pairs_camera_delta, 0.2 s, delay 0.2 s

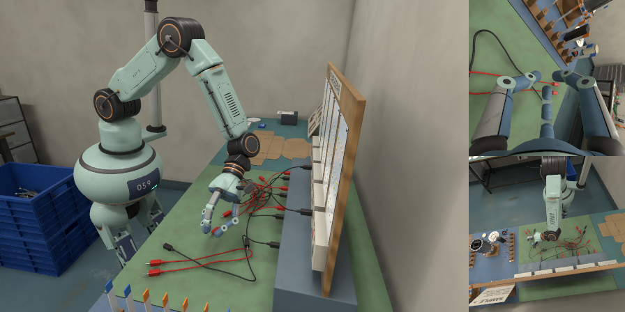R -59 185 672, -34 85 -40, -92 -40 -6, 22, tips 0 -19 147, 16 9 146, -16 9 146. Base. Camera 556, -1 -92 -40

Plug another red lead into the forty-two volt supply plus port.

position x=-39 y=+20 z=+12 rotation rx=+1.1 ry=+16.0 rz=+6.7 grip=+1 thumb thumb_x=+0 thumb_y=+0 thumb_z=-1 index index_x=+0 index_y=+0 index_z=+0 middle middle_x=+0 middle_y=+0 middle_z=+0 | base forward=+0 left=+0 turn_left=+0.0
